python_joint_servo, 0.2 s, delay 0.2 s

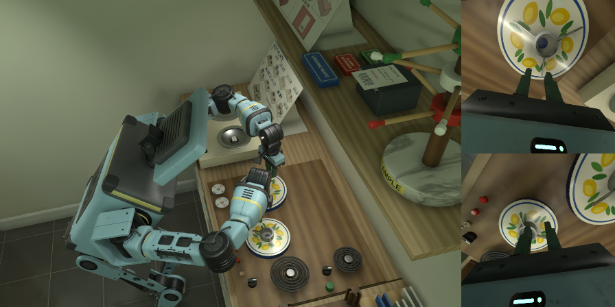R joints 139 22 -93 94 -77 91 -95, 522 -67 99, 1 0 -100, 23 97 0, 27. L joints 139 31 -96 89 -78 92 -86, 567 154 102, 1 0 -100, -60 80 0, 27. Torso joints 284. Base. Camera 527 -1061 1420, -7 71 -70, 100 4 -6
right.servo_j([2.422, 0.384, -1.631, 1.636, -1.349, 1.583, -1.665])
right.gripper.move(0.027)
left.servo_j([2.432, 0.538, -1.673, 1.549, -1.358, 1.602, -1.495])
left.gripper.move(0.027)
torso.move(0.284)
base.move(0.000, 0.000, 0.000)

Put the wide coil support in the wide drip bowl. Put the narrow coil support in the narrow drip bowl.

right.servo_j([2.422, 0.467, -1.624, 1.719, -1.353, 1.590, -1.698])
right.gripper.move(0.015)
left.servo_j([2.426, 0.547, -1.682, 1.586, -1.364, 1.586, -1.356])
left.gripper.move(0.015)
